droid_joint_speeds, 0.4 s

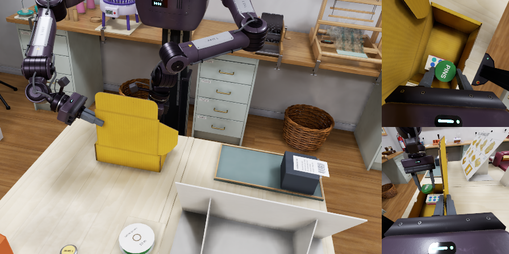R joints 72 36 -100 54 -29 62 38, 601 -117 178, -3 93 -38, 100 3 0, 5. L joints 72 24 -90 82 -67 -10 68, 510 16 117, 5 -25 -97, -97 -24 1, 52. Torso joints 906. Base. Camera 1446 263 804, -81 -8 -57, -15 99 8

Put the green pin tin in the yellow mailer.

[0.00, 0.00, 0.00, 0.00, 0.00, -0.01, 0.00, 1.00, -0.05, -0.44, -0.12, -0.47, 0.16, 0.00, 0.00, 0.63, 0.002, 0.000, 0.000, 0.000]
